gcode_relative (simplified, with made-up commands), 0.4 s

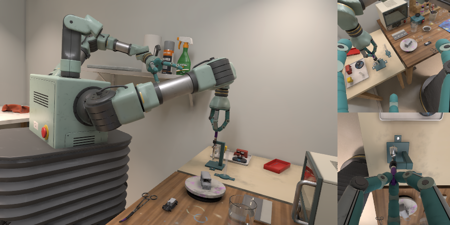R 589 -266 179, 0 0 -100, -22 -97 0, 5, tips 0 -11 146, 9 5 146, -9 5 146. L 452 -41 393, -5 -87 -49, -95 -11 29, 142, tips 0 82 147, 71 -41 147, -71 -41 147. Base. Camera -286 -778 370, 72 68 -14, 69 -71 9

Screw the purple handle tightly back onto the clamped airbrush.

T1 G91 G1 X0.0 Y0.3 Z0.0 A0.0 B0.2 C-46.2 S8.7
T1 M100 (thumb) 0.0 3.1 -1.9
T1 M100 (index) -3.1 -1.9 -3.0
T1 M100 (middle) 3.8 -1.9 -3.8
